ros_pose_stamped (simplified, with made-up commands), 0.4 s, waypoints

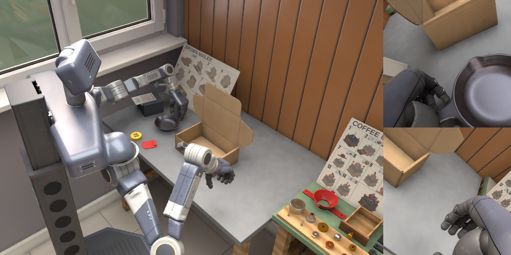R 401 -286 182, 0 0 -100, 97 26 0, 35, tips 15 22 124, 21 71 126, 4 72 126, -13 72 121, -27 75 109. L 577 333 21, -16 -6 -99, -35 94 0, 24, tips 16 -20 124, 15 -74 125, 6 -43 75, -10 -40 66, -22 -39 59. Base. Camera -169 -1072 1175, 40 68 -61, 86 -51 1
right_pose: {position: {x: 0.4015, y: -0.2856, z: 0.1820}, orientation: {x: 0.608, y: 0.794, z: -0.002, w: 0.000}}
right_gripper: {position: 0.0348}
right_thumb: {thumb_x: 0.0152, thumb_y: 0.0217, thumb_z: 0.1245}
right_index: {index_x: 0.0213, index_y: 0.0713, index_z: 0.1256}
right_middle: {middle_x: 0.0045, middle_y: 0.0715, middle_z: 0.1255}
right_ring: {ring_x: -0.0129, ring_y: 0.0724, ring_z: 0.1215}
right_little: {little_x: -0.0273, little_y: 0.0747, little_z: 0.1091}
left_pose: {position: {x: 0.5773, y: 0.3326, z: 0.0214}, orientation: {x: 0.178, y: -0.980, z: 0.015, w: 0.085}}
left_gripper: {position: 0.0239}
left_thumb: {thumb_x: 0.0155, thumb_y: -0.0199, thumb_z: 0.1240}
left_index: {index_x: 0.0150, index_y: -0.0740, index_z: 0.1251}
left_middle: {middle_x: 0.0062, middle_y: -0.0434, middle_z: 0.0745}
left_ring: {ring_x: -0.0098, ring_y: -0.0399, ring_z: 0.0663}
left_little: {little_x: -0.0216, little_y: -0.0391, little_z: 0.0593}
base: {forward: 0.0000, left: 0.0000, turn_left: 0.000}

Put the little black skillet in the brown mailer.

right_pose: {position: {x: 0.4015, y: -0.2856, z: 0.1819}, orientation: {x: 0.608, y: 0.794, z: -0.002, w: 0.000}}
right_gripper: {position: 0.0344}
right_thumb: {thumb_x: 0.0145, thumb_y: 0.0216, thumb_z: 0.1244}
right_middle: {middle_x: 0.0045, middle_y: 0.0715, middle_z: 0.1256}
right_ring: {ring_x: -0.0129, ring_y: 0.0721, ring_z: 0.1215}
right_little: {little_x: -0.0272, little_y: 0.0747, little_z: 0.1091}
left_pose: {position: {x: 0.5773, y: 0.3326, z: 0.0214}, orientation: {x: 0.178, y: -0.980, z: 0.014, w: 0.085}}
left_gripper: {position: 0.0151}
left_thumb: {thumb_x: 0.0153, thumb_y: -0.0258, thumb_z: 0.1240}
left_index: {index_x: 0.0151, index_y: -0.0674, index_z: 0.1252}
left_middle: {middle_x: 0.0061, middle_y: -0.0435, middle_z: 0.0747}
left_ring: {ring_x: -0.0098, ring_y: -0.0399, ring_z: 0.0666}
left_little: {little_x: -0.0214, little_y: -0.0391, little_z: 0.0591}
base: {forward: 0.0000, left: -0.0002, turn_left: 0.000}
